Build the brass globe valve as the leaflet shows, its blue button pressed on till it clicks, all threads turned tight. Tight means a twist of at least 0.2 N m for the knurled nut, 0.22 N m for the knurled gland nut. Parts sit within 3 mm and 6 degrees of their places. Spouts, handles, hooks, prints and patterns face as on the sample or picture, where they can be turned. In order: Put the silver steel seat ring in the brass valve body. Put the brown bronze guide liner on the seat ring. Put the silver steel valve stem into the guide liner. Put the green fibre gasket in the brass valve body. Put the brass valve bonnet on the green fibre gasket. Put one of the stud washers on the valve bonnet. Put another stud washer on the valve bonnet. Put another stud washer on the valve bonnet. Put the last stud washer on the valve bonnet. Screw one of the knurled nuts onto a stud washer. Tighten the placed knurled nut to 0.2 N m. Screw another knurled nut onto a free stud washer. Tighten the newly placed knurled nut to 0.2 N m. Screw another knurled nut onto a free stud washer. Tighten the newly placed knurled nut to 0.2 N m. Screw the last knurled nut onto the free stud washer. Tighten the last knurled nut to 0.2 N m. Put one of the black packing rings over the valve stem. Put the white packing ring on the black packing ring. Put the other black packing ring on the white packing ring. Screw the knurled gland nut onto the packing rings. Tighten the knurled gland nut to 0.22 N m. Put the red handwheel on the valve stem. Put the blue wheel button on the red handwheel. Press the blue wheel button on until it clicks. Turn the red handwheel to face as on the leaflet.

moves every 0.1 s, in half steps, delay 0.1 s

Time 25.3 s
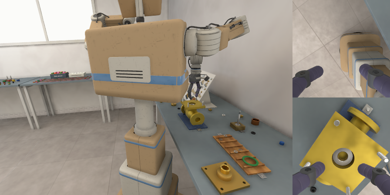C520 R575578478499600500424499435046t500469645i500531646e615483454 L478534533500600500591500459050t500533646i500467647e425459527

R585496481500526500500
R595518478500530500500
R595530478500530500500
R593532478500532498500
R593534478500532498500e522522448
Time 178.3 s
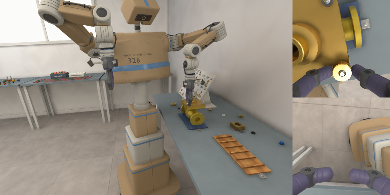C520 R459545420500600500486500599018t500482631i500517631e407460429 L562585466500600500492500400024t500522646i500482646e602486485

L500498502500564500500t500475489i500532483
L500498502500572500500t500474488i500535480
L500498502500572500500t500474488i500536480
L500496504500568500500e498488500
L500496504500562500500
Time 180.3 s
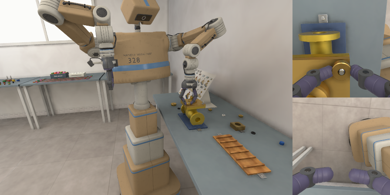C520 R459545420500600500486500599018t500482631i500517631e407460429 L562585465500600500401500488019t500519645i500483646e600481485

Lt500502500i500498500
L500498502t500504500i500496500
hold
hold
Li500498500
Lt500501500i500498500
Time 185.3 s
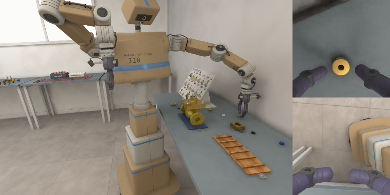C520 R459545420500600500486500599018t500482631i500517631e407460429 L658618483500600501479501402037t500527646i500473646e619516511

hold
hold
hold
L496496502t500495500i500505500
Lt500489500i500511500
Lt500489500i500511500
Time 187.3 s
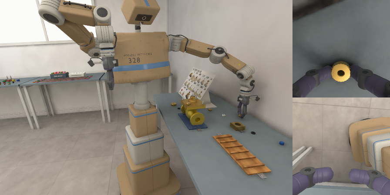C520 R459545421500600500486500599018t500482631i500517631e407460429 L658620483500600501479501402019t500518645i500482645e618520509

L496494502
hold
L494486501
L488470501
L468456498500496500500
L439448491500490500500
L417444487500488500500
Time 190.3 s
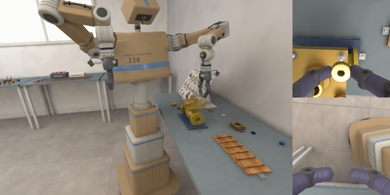C520 R459545420500600500486500599018t500482631i500517631e407460429 L585575468500600500518500402019t500518645i500482645e617483504

hold
L500514502502500502500
L500528500
L500530500
L500524502500500500500
L500518504
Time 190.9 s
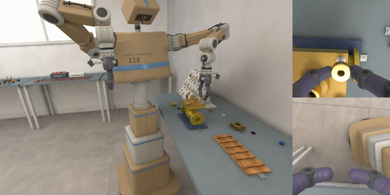C520 R459545420500600500486500599018t500482631i500517631e407460429 L585579468499600501518501402019t500518645i500482645e617486503

L498516502
L498514502
L498512502
hold
hold
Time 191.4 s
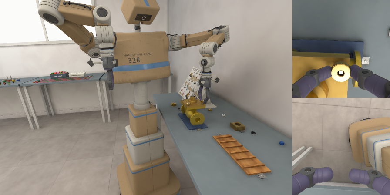C520 R459545420500600500486500599018t500482631i500517631e407460429 L585585468499600502518502402019t500518644i500482645e617490502

L500500502498516500500t500478490i500534482
L498500502498536500500t500480492i500531485
L498500502498564500500t500482493i500528487
L498500502498588500500t500483493i500527488e493490493
L498500502498600500500t500484494i500525489
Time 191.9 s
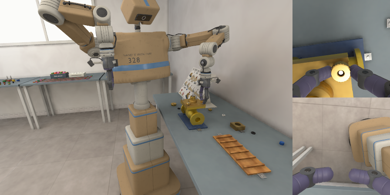C520 R459545421500600500486500599018t500482631i500517631e407460429 L585585468500600501493501400019t500518645i500482645e617489502

L500500502500602500500t500485494i500524490
L500500502500604500500i500523490
L498500502500600500500t500486495i500522491
L500500502500604500500e495492493
L500500502500602502500
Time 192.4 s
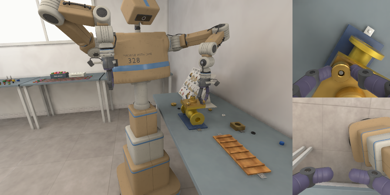C520 R459545420500600500486500599018t500482631i500517631e407460429 L585585468500600500417500445020t500518645i500482645e616487502

L500500502500600502500i500521492
L500500504498596500500
L500500504498564500500t500487495i500520492e494492495
hold
Li500519492
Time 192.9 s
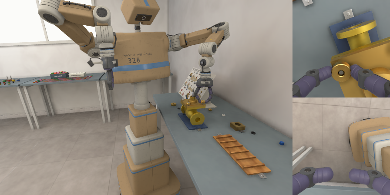C520 R459545420500600500486500599018t500482631i500517631e407460429 L585585468500600500402500522020t500519645i500482645e615485501

L500500502
Lt500490497i500515495
L500494502t500497499i500505499
L500486504500498500500t500501500i500499500
L500478502500484500500t500503500i500497500
L500474502500464500500i500497500
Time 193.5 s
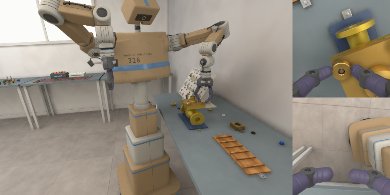C520 R459545420500600500486500599018t500482631i500517631e407460429 L585583468499600500402500522024t500521646i500480646e615484502

L498482504502436500500
L498492504502410500500t500502500i500498500
L500498502500398498500t500502500i500498500
L500498502500394498500i500498500e498506496
L498498502500392500500t500501500
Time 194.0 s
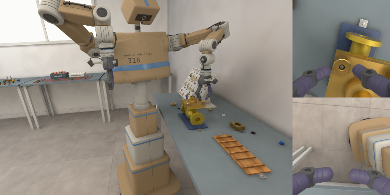C520 R459545420500600500486500599018t500482631i500517631e407460429 L585581468500600500412500453030t500524646i500477646e616484503

L498496502500392500500
L498498502500392500500
L500498502500396498500e498506496
L500498502500394498500i500499500
L498496502500392500500
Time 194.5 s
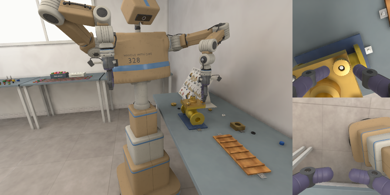C520 R459545421500600500486500599018t500482631i500517631e407460429 L585581468500600500480500402031t500524646i500476646e617486503

L498496502500394500500
L498498502500396500500e498504496
L498498502500392500500
L498498502500394500500
L500498504502394500500
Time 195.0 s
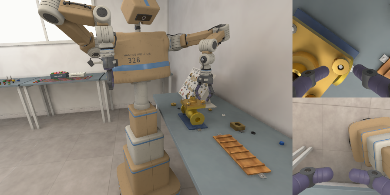C520 R459545420500600500486500599018t500482631i500517631e407460429 L585580468500600500577500436032t500524646i500475646e617487504

L500498504502392500500
L498498502500394500500e498498498
L498498502500394498500e495488493
L498496502500394498500
L498496502500394500500e498500498
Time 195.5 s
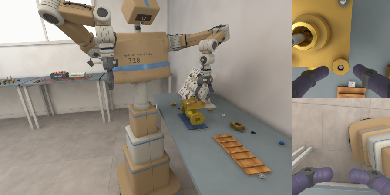C520 R459545421500600500486500599018t500482631i500517631e407460429 L585581468500600500598500519032t500524646i500475646e617488504

L500498502500394500500
L500498502500394500500
L498498504500394500500e502502500
L498496502500392500500e498488498
L498496502500394500500
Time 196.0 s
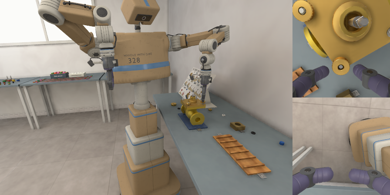C520 R459545420500600500486500599018t500482631i500517631e407460429 L585581468500600500532500595032t500524646i500475646e618489504

L500500502500398500500
L500512504500420500500e498510496
L500520502500446500500t500496500i500504500
L498516502500474500500
L498506502500494500500t500496500
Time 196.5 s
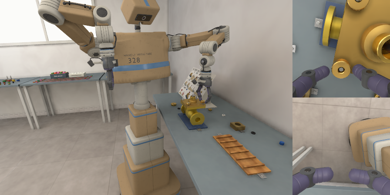C520 R459545421500600500486500599018t500482631i500517631e407460429 L586584468499600500462499592029t500522646i500477646e617490503

L498500502500516500500t500497500i500504500
L498498502500536500500t500494498i500509497
L498498502498566500500t500485494i500522491
L500498502498594500500t500479490i500531485
L500496502500608500500t500481492i500527487e496490496
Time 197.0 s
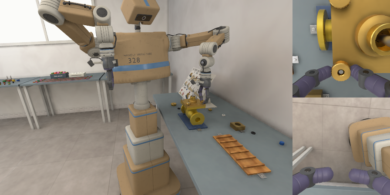C520 R459545420500600500486500599018t500482631i500517631e407460429 L585584468499600500495500600020t500519645i500481645e617490503

L498496502500612500500i500527488
L498496502500610500500t500482493i500526489
L500496502500610500500t500483493i500525489e496488496
L500496502500608500500i500524490
L498496502500608500500t500485494i500523490
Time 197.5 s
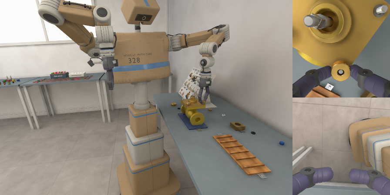C520 R459545420500600500486500599018t500482631i500517631e407460429 L585584468500600500582500558020t500518645i500481646e616488502

L498496502500610500500i500522491e496488496
L498496504498610500500t500486495
L500496504498610500500i500521492
L500498504500608500500t500487495i500520492e493490493
L500498504500610500500e496498496
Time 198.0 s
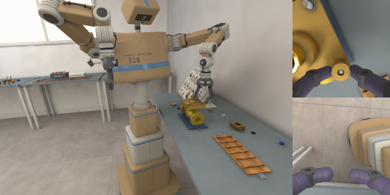C520 R459545420500600500486500599018t500482631i500517631e407460429 L585584468500600500596500472020t500518645i500481646e616486502

L500496502500608500500t500488496i500519493
L500498504500610500500i500518493
L500498504500610500500
L500496502500610500500t500489496i500517494
L500498502500610500500i500516494e500510498
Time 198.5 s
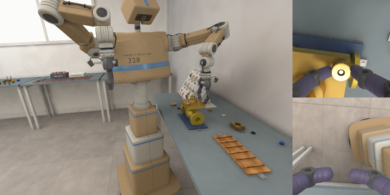C520 R459545420500600500486500599018t500482631i500517631e407460429 L585584468500600500519500402020t500519646i500482646e615485501

L500498502500612500500t500490496i500515494
L500498502498608502500
L500498502498610502500
L500496502500608500500
L500496502500608500500t500489496e500506498
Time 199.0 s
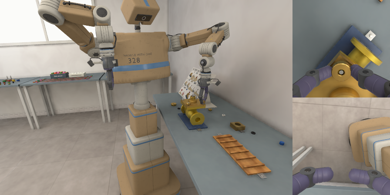C520 R459545421500600500486500599018t500482631i500517631e407460429 L585585468499600500426500432021t500519646i500482646e616485502

L500498502500608500500
L500498502498610500500
L500496502498604500500
L500496502500566500500
L500498502500524500500
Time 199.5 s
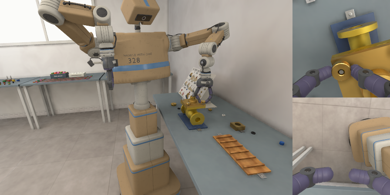C520 R459545421500600500486500599018t500482631i500517631e407460429 L585585468500600500402500519021t500519646i500482646e616485502

hold
hold
L500492502500500500500t500491497i500512496
L500488502500498500500t500497499i500504499
L500480502500484500500t500501500i500499500
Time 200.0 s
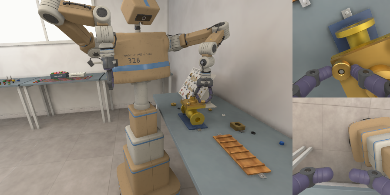C520 R459545420500600500486500599018t500482631i500517631e407460429 L585584468500600500403500524021t500520646i500482646e615485502

L500474502500464500500t500503500i500497500
L498480502500434500500t500503500i500496500
L498492502500408500500i500496500e498500498
L498498502500398500500t500502500i500497500
L498498502500394498500
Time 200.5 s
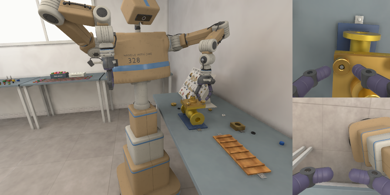C520 R459545421500600500486500599018t500482631i500517631e407460429 L585581468499600500405499469029t500523646i500478646e616484503

L500498502502394498500t500501500i500498501
L498498504500394500500
L498498504500394500500e502504500
L498498502500396500500
L498496502500394500500
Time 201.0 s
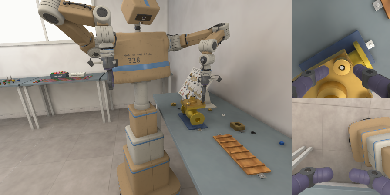C520 R459545421500600500486500599018t500482631i500517631e407460429 L585581468500600500471500404032t500525646i500475647e617486503

L498496502500392500500
L500498502500394500500
L500498502502396500500e496502496
L500498502502394498500
L498496502500392498500
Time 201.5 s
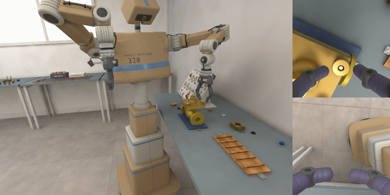C520 R459545421500600500486500599018t500482631i500517631e407460429 L586581468499600500562501422033t500525646i500475647e617488504

L498498502500392500500
L498498504500392500500e502504500
L500498502500394500500e498490498
L498496502500396500500
L498496502500392500500
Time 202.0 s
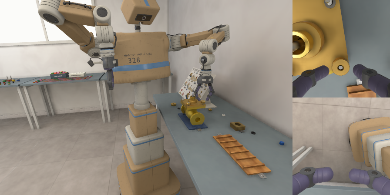C520 R459545420500600500486500599018t500482631i500517631e407460429 L586581468500600500600500509033t500525646i500475647e617488504

L498498502500394500500e496502496
L500498502500394500500
L500496502500392500500
L500498504502396500500e496494496
L498498502502396500500
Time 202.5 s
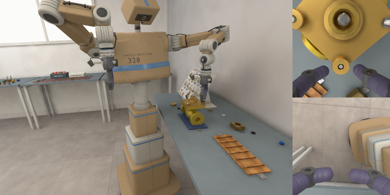C520 R459545420500600500486500599018t500482631i500517631e407460429 L585581468499600500548500588033t500525646i500475647e618489504

L498496502500394498500
L498500502500398498500e498506496
L498510502500422500500
L498520502500448500500t500495500i500506500
L500516502500474500500
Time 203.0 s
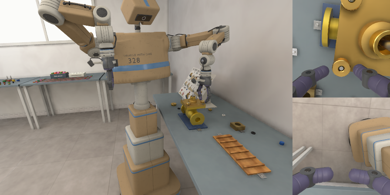C520 R459545421500600500486500599018t500482631i500517631e407460429 L585582468500600501468499595032t500524646i500475647e617489503

L500508502498494500500t500495500i500506500
L498500504498516500500t500494498i500509497
L498498504500536500500t500490496i500515494
L500498502500566500500t500490496i500515494
L500498502500594500500e495490493
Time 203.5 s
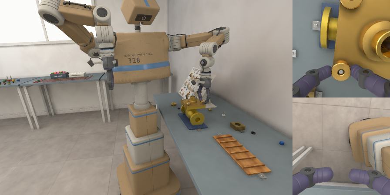C520 R459545420500600500486500599018t500482631i500517631e407460429 L585585468500600500478500598021t500519646i500481646e617491503

L498498502500608500500t500490497i500515495
L498496502500610500500i500516494
L500496502500608500500
L500498502500608502500e494490495
L500498502500610502500t500491497i500514495
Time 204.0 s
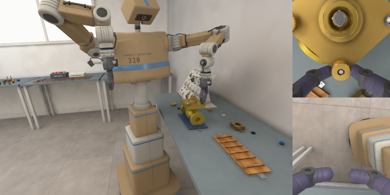C520 R459545420500600500486500599018t500482631i500517631e407460429 L585585468500600501561500579021t500519646i500481646e617489502

L500496504498610500500
L500498504498610500500
L500498502500610500500t500492497i500513495e495490493
L500498502500612500500i500513496
L500498504500608500500
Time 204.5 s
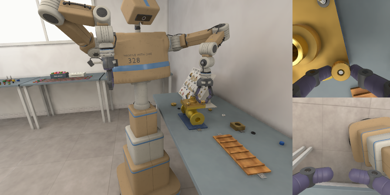C520 R459545420500600500486500599018t500482631i500517631e407460429 L585585468500600500598501481021t500519646i500481646e616487502

L500498504500608500500i500514495e496492496
L500498504500608500500
L500496502498608500500e498504498
L500498502498608500500
L500498504500612500500
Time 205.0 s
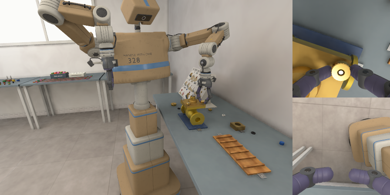C520 R459545420500600500486500599018t500482631i500517631e407460429 L585585468500600500547501412021t500519646i500481646e615485501

L500496502500610500500
L500498502500608502500e504504502
L500498502500608502500
L500498502498608500500
L500498502498610500500t500490497i500514495
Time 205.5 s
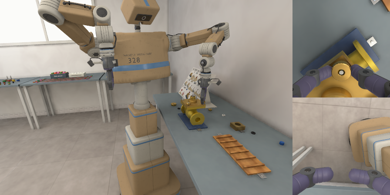C520 R459545420500600500486500599018t500482631i500517631e407460429 L585585468499600501442500419021t500519646i500482646e616486502

L500496502500610500500
L500496502500610500500e502506500
L500498502498610500500
L500498502498604500500
L500498502500566500500t500491497i500513496
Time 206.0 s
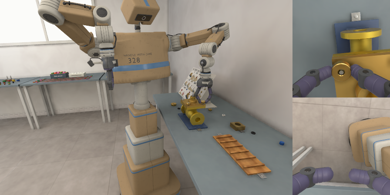C520 R459545420500600500486500599018t500482631i500517631e407460429 L585585468500600500400500495021t500519646i500482646e616486502

Li500512496
L500496502500504500500t500492497
Li500511496
Lt500494498i500508497
L500494502t500498499i500503499
L500488502500498500500t500501500i500499500
L498480502500484500500t500503500i500497500
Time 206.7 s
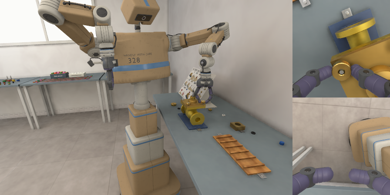C520 R459545420500600500486500599018t500482631i500517631e407460429 L585585468500600500403500524022t500520646i500481646e616485502

L498476502500464500500t500504500i500495500
L498484502500434500500t500503500
L498492502500408500500
L500496502500396500500e498502498
L500498502500396500500i500499500
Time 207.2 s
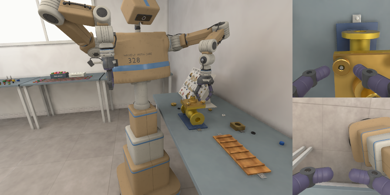C520 R459545421500600500486500599018t500482631i500517631e407460429 L585581468500600500401500488031t500525646i500477646e616485503

L498498502500394500500
L498498504502392500500
L498498504502392500500
L498498502500396498500
L500498502500396498500e498504496
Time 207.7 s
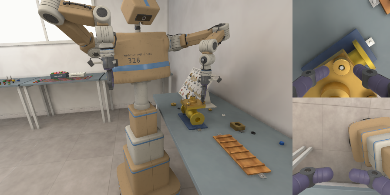C520 R459545420500600500486500599018t500482631i500517631e407460429 L585581468499600500454500411032t500525646i500476646e617487503

L498496502500394500500
L498496502500392500500
L498498502500396500500
L500498502500394500500
L500498502500394500500e498504498
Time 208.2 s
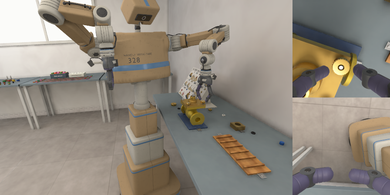C520 R459545420500600500486500599018t500482631i500517631e407460429 L585581468500600500547500412032t500525646i500476646e617489504

L498498502502394500500
L498496502502396500500e496488496
L498496504500392498500
L498496502500394498500
L498498502500392500500e500506498
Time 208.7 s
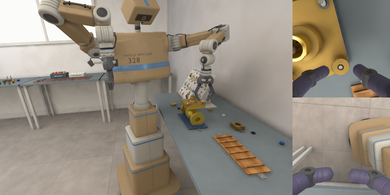C520 R459545420500600500486500599018t500482631i500517631e407460429 L585581468500600500600500498032t500525646i500476646e617488504

L500498502500394500500
L500498502500396500500e498500498
L500498502500394500500e494492495
L498496502500394500500
L498496504500392500500
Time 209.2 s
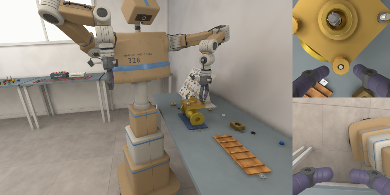C520 R459545421500600500486500599018t500482631i500517631e407460429 L585581468500600500558500582032t500525646i500476646e617488504

L498498504500396500500e502504500
L500500502500398500500
L500510502500420500500
L498522502500448500500t500495500i500505500
L498516502500474500500
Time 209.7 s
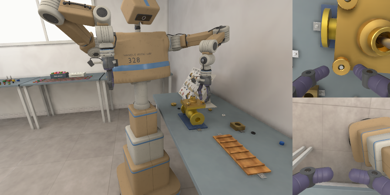C520 R459545420500600500486500599018t500482631i500517631e407460429 L585581468499600500477500597032t500525646i500476646e618490504

L498506502500494500500t500495500i500505500
L500500502500516500500t500497499i500503499
L500498502500536500500t500491497i500512496
L498498502498568500500t500486494i500520492
L498498502498594500500e496488496
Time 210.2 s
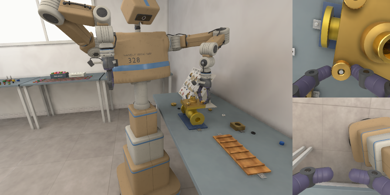C520 R459545421500600500486500599018t500482631i500517631e407460429 L585585468499600501472499596022t500520646i500481646e618492503

L498496502500606500500t500486495i500519493
L498496502500610500500t500487496
L498496502500610500500
L498496502500608500500t500488495i500518493e495490493
L498498502500612500500t500489496i500516494
